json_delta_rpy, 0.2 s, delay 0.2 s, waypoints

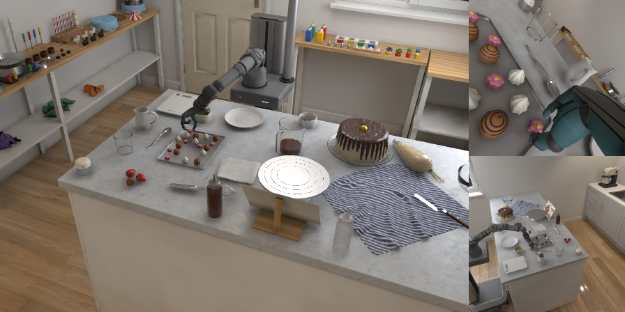R 648 -110 29, 0 0 -100, 33 -94 0, 18, tips 13 18 105, 13 61 105, 5 36 62. Base. Camera 2299 805 1162, -76 -31 -57, -39 92 1

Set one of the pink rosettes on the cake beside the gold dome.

{"arm": {"position": {"x": 0.7, "y": 0.2, "z": -11.1}, "rotation": {"roll": 0.1, "pitch": -0.2, "yaw": 0.2}, "thumb": {"thumb_x": -0.5, "thumb_y": -0.3, "thumb_z": -0.2}, "index": {"index_x": -0.7, "index_y": 0.3, "index_z": -0.2}, "middle": {"middle_x": 0.0, "middle_y": -0.1, "middle_z": 0.0}}, "base": {"forward": 0.3, "left": -0.1, "turn_left": 0.0}}
